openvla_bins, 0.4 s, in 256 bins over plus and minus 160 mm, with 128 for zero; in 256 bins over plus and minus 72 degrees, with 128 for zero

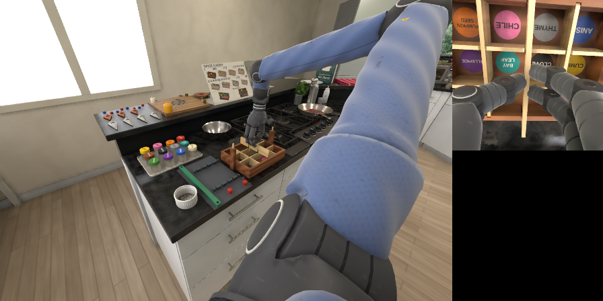R 148 -43 924, -5 86 50, -77 29 -57, 0, tips 0 -13 175, 15 10 177, -15 10 177. Base. Head -59 31. Camera 544, 0 -85 -52

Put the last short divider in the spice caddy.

127 135 132 128 128 128 0 128 128 128 128 128 128 128 128 128 128 128 128 128 128
